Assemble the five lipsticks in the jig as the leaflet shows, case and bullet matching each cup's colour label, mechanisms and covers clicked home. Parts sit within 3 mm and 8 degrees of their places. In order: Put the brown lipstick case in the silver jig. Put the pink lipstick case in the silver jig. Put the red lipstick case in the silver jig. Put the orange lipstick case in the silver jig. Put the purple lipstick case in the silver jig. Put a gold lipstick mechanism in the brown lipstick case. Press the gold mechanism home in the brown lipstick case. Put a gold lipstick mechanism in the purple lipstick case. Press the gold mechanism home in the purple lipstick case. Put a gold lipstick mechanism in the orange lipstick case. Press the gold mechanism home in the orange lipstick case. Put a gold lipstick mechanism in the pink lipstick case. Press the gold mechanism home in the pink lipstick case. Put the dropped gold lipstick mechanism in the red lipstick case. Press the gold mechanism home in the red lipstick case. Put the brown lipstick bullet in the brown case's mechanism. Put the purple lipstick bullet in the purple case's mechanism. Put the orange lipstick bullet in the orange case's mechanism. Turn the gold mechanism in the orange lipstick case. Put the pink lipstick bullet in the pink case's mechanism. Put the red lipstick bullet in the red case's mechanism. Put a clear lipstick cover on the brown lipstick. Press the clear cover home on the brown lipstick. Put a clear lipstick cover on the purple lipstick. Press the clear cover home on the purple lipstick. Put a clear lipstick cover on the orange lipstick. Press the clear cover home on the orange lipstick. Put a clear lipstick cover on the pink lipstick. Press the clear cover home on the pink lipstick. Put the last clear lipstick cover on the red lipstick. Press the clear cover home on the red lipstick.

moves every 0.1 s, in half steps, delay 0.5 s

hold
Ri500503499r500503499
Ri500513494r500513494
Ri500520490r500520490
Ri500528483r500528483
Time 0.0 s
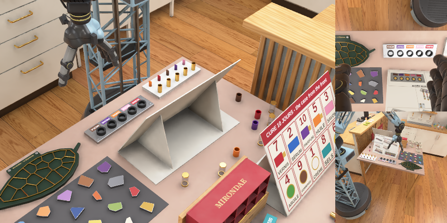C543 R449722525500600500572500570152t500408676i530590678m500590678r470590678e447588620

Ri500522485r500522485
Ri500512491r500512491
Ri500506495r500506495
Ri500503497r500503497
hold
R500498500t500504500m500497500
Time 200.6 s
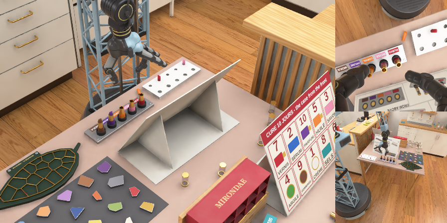C543 R479751556508599507589490544064t500447676i530625657m500534662r470625657e502576586

R507500516502504498500t500508497
R504500517504504499500t500506500
R504500517504504499500t500505501
R506502518502504498500t500503500m500499499
R507504516502506498500t500504499i500498502m500496498r500497503
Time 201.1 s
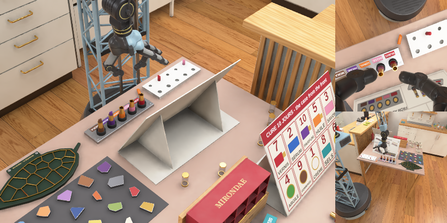C543 R480751560509599510591488540036t500464659i530625657m500524660r470625657e504575586

R505508515t500502500i500499500m500501500r500501500
R505512515504504499500t500501500m500499500r500499500
R504518517504504499500t500501500i500501499m500502501r500501499
R504522517504504499500i500503497r500502498
R505526515502504498500i500503497r500503497
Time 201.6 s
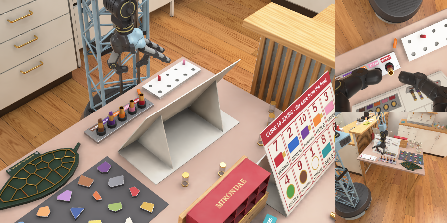C543 R482751564510599512592486536027t500472658i530625657m500523660r470625657e504575586

R505528513502506498500i500505496r500504497
R505532515
R505536515502504500500i500505496r500502498e482526482
R503536513502504500500i500504497r500501499e480526481
R503538513502504498500i500501498e482530480
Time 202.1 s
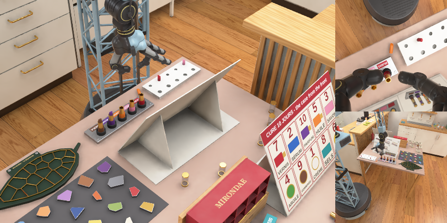C543 R483755568511598514593485532025t500474658i530621660m500523660r470622659e504578585

R503538513e482532478
R504540511502502498500i500501499e482534478
R502538511502504498500i500505496e480532479
R504538509i500505496
R504536509i500502498
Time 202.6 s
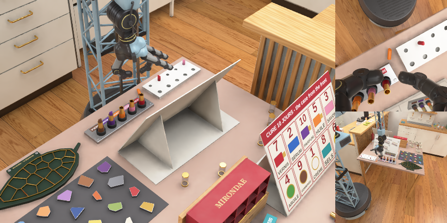C543 R484764572512598516595484528025t500474658i530625657m500523660r470625657e501584580

R502532509500502500500
R502530509i500501499
R501528506500502500500
R501526506500502498500
R503520505500502498500
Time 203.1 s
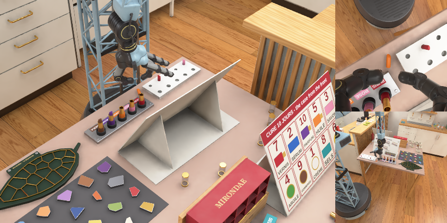C543 R485774574514598517595482525025t500474658i530625657m500523660r470625657e497592575

R502514502
R502510502
R500508502
hold
hold
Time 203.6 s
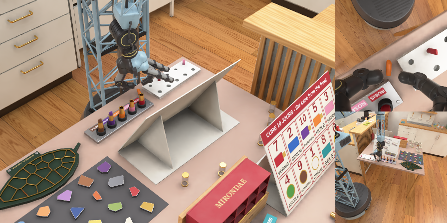C543 R486782576515597518595481524025t500474658i530623658m500523660r470625657e493599571

hold
R502502500500498500500t500503500i500501499m500497500
R502506498502494500500t500505500m500495500
R502508498
R502508498t500504500m500495500
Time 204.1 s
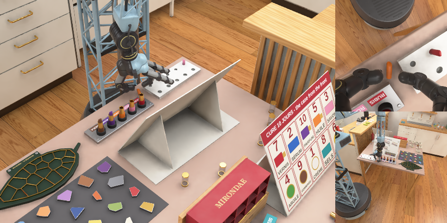C543 R486784577515597518595481523025t500474658i530624658m500523660r470625657e491602570

R498508500t500503500m500495500
R498510500t500503500m500495500
R500510500t500504500m500495500
R502508500t500504500m500495500
Rt500504500m500495500
Rt500504500m500495500
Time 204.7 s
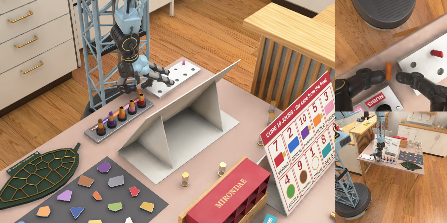C543 R486786576514597519595481526015t500479658i530623659m500517660r470625657e494604570

Rt500505500m500496500
Rt500501499m500499499
R500502502t500502498i500500499m500495497r500497503
R500506502t500502497i500497502m500495496r500493506
R500500500t500503498i500496503m500494498r500493506
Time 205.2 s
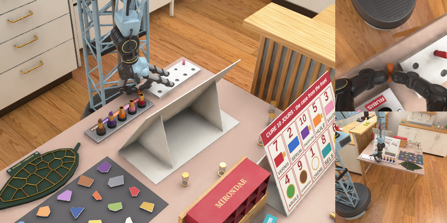C543 R486787576514597519595481526003t500484658i530623659m500510660r470625657e493606569

Rt500504498i500498502m500495499r500494505
Rr500494505
Rt500503499i500501499m500497499r500494504
Rr500497502
hold
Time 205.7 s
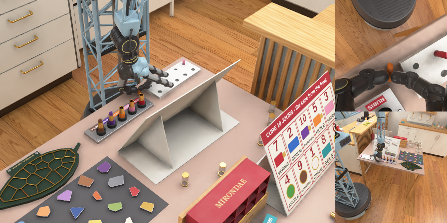C543 R486788576514597519595481526002t500484658i530617663m500509659r470621661e493606569

Rr500497502
R500502502t500503499
R502504502498500500500
R502508502r500498501
R500500500500500500500r500498501
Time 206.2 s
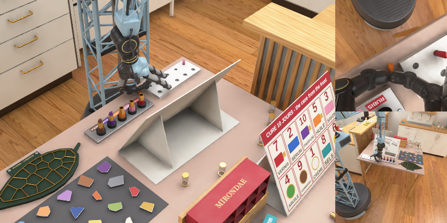C543 R486787576514597519595481526000t500486657i530612667m500506659r470613666e493605569

R502498500r500498501
hold
Ri500503498m500496499r500498501
hold
Rt500503498m500495498r500497501
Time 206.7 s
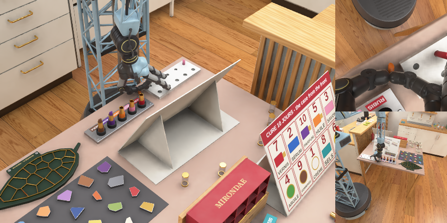C543 R486788577514597518595481526000t500486657i530611668m500506658r470609669e491605569

Rt500504498i500499500r500496502
Rm500495497r500496502
Rt500502499i500502498m500499499r500503499
R502498500498498500500t500496500i500510493m500507501r500514491
R504498501496500499500t500493500i500513490m500512501r500519487
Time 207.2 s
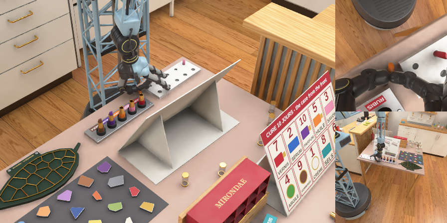C543 R486787577514597518595481526000t500486658i530613667m500506659r470606670e492605569

R504498501494502499500t500493501m500511501r500515489
Rt500495500r500510492
hold
R502500500498500500500r500502498
hold
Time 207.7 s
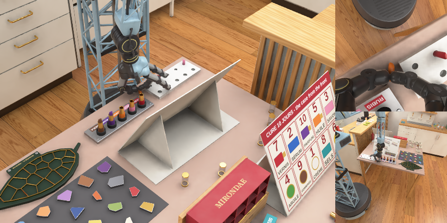C543 R486787577514597518595482527000t500485658i530617663m500509659r470612667e492605569

hold
Rt500501500
R502504500
R500506500
R498508500
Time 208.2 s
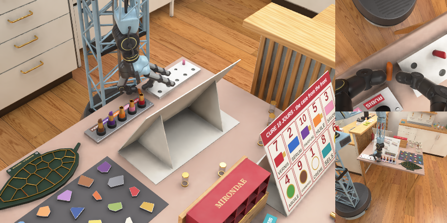C543 R487787577515598515595482526015t500479657i530624657m500518660r470624657e485604569

R500506500
R500504500
R500502500
Rm500500501
hold
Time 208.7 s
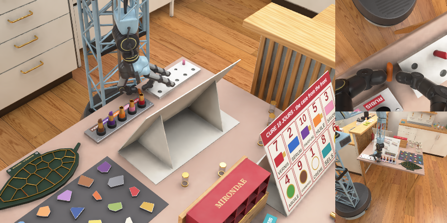C543 R487788576515598515595482526014t500480657i530624657m500518660r470625657e484604568

Rt500501501m500499501
Rt500504500m500496500
R498504500t500501500m500499500
Rt500501499i500499501m500498499r500497503
Rt500501499i500497503m500498499r500494505
Ri500496504r500493506
Rt500501500i500496504m500499500r500494505
Rr500494504
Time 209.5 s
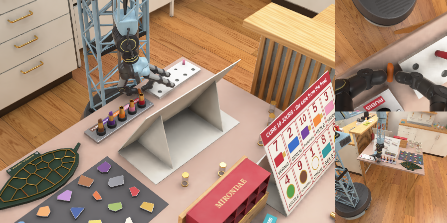C543 R487789576515598515595482526012t500481658i530624657m500516660r470625657e483605568

Ri500498502
R500498500t500501500m500499500r500497502
R498498500
R494498499
R492500498t500501500
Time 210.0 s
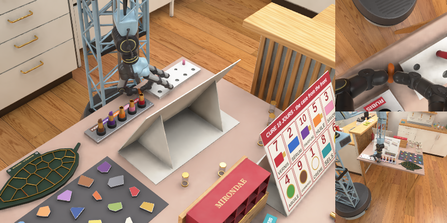C543 R487789576515598515595482526007t500483657i530620661m500513659r470618662e483606568

R494500499t500500501i500508493m500501501r500511491
R494500499t500501500i500506495m500499500r500508494
Ri500503497r500503498
Rt500501500i500504497m500500501r500504497
Ri500502498m500499500r500502499
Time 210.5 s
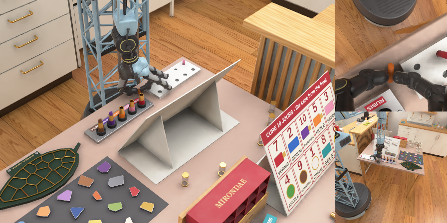C543 R486789576515598515595482526006t500484657i530617664m500513659r470614666e483605568

Rt500501500i500497502r500498502
Ri500493505r500497503
Rt500502499i500493506r500497503
Ri500495504r500498502
R498500498i500496503
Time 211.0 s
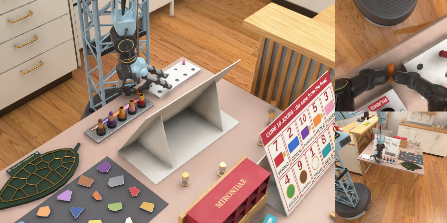C543 R485789576515598515595482526005t500484657i530621660m500512659r470621660e483605568

R497500495m500498499r500499501
R495500493
R495500493
R494500490
R492500490
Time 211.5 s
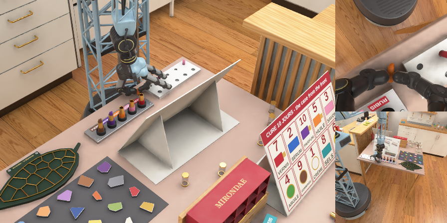C543 R485789576515598515595482526005t500485658i530616664m500513660r470619662e483605568

R492500488
R492500488
R490500488
R489500487
R489500487500496500500
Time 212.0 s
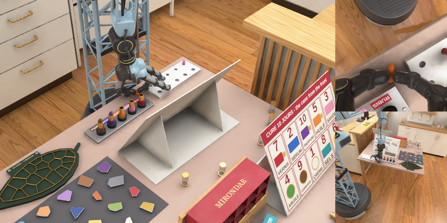C543 R484789574515598515595482526005t500485658i530613666m500513660r470618663e485606568

R489500487500492500500
R487500487500484500500
R487500487500478500500
R488500489500472500500
R488500489500468502500e520506500
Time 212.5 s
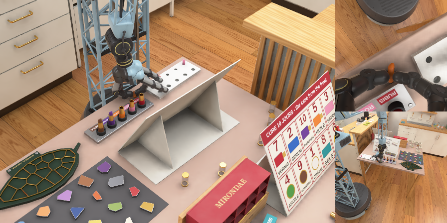C543 R481789571515598515595482526005t500485658i530613666m500513660r470618663e487606568

R488500489500464502500
R488500489500460500500
R490502492500460500500
R492500492500460502500
R494500492500462502500
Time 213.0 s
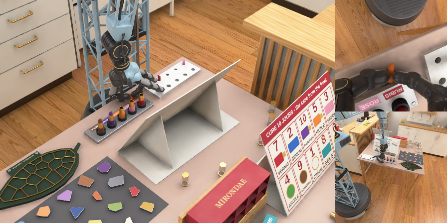C543 R478789568513598517590481541005t500485658i530613666m500513660r470618663e491608568

R494500492500466500500
R493500494500472500500
R495500497500476500500
R498500498500482502500e504500501
R500500498500490502500
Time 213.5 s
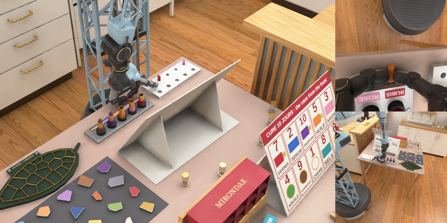C543 R475789565506598520570482569005t500485657i530613666m500513660r470618663e497609568

R498500500500496500500
hold
R500500500
hold
Rt500501500m500498500
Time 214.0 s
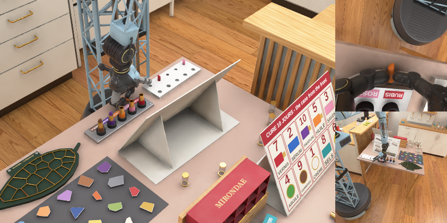C543 R474789564501598521552482584005t500485657i530613666m500513660r470618663e499610568

Rm500499500
R500500500500498500500t500499500m500501500
hold
R500500500498500500500t500500499m500500499
R500498502493504494500t500499500e455486498
R497496505487504487500t500498500m500502500e404474497
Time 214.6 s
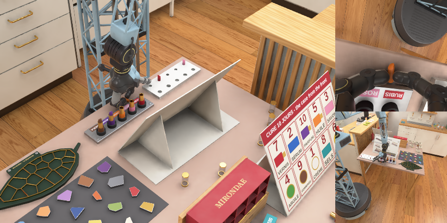C543 R473789564500598521550482585005t500485657i530613666m500513660r470618663e499610568

R493496505485504486500t500494501i500505496m500506501r500503498
R493496503487502487500t500493501i500508494m500508501r500505496e387480501
R500498502490502490500t500494500i500509493r500505495
R499498504490502490500t500496500r500505496
R497500505490502490500i500504497
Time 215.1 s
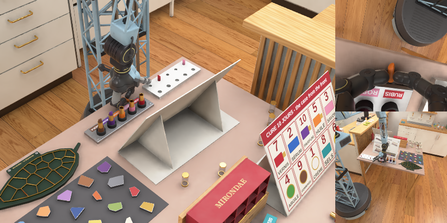C543 R474789564502598519550483585005t500484657i530613666m500513659r470618663e496609568

R493498503490502490500r500502498
R497500503490502490500i500501499
R500498502490502490500
R497500503490502490500
R497500503490502490500i500504497
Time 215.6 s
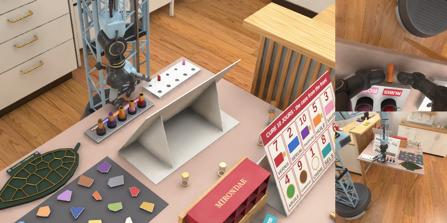C543 R474788565512599508550487586020t500477658i530622659m500521660r470622659e470604569

R497500503490502492500
R498500502490502492500i500503497
R498500500492500492500e404534544
R500500500495500495500
hold
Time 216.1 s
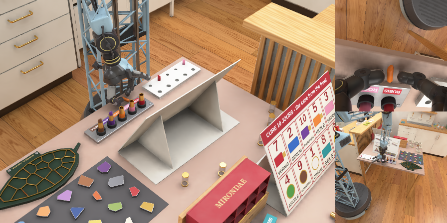C543 R473788565520598500550490586021t500476658i530621660m500521660r470624657e436607575

hold
hold
R502502500500498500500
R506506501500496500500
R506506499
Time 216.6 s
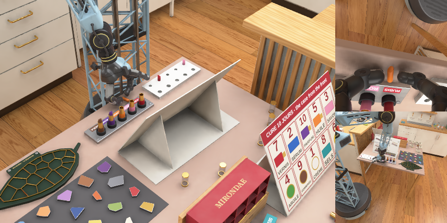C543 R472788565525596493551493586022t500476658i530625657m500521660r470624657e412615585

R502506500
hold
hold
hold
hold
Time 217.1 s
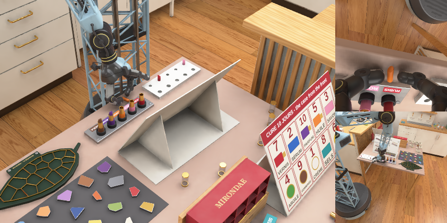C543 R473789565526596493550493587022t500476658i530625657m500521660r470624657e412615585

R502506500
R502510500
R500498500
Rt500499502
hold
hold
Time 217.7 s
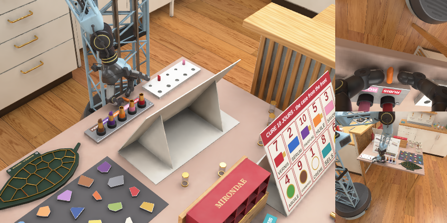C543 R473789565526596493549493587021t500476658i530625657m500521660r470624657e412616584

hold
hold
R502502500
R500506500
R500500500
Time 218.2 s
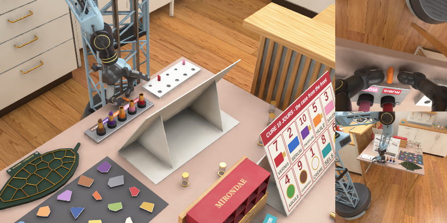C543 R473789565526596493549494587022t500476658i530625657m500521660r470624657e412616584

hold
hold
hold
hold
hold
Rt500501500m500499500
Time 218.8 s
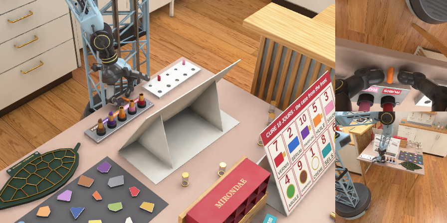C543 R473789565526596493549494587022t500476658i530625657m500521660r470624657e412616584

R502500500t500505500m500496500
Rm500495500
Rt500505500m500495500
Rt500504500m500495500
Rt500503500m500495500
Rt500503500m500495500
Rt500504500m500495500
Rt500500499m500499499
Rt500501499i500498502m500497498r500498502
